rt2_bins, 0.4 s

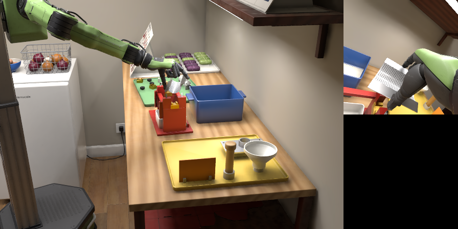R 509 -596 242, 43 -20 -88, 70 -54 46, 63, tips 15 -7 125, 15 98 126, 6 45 65, -10 42 57. Base. Camera -246 -1909 763, 45 80 -40, 87 -49 -1

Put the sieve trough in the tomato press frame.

0 139 150 117 151 160 170 127 128 128 128 128 128 128 128 128 128 128 128 128 128 128 128
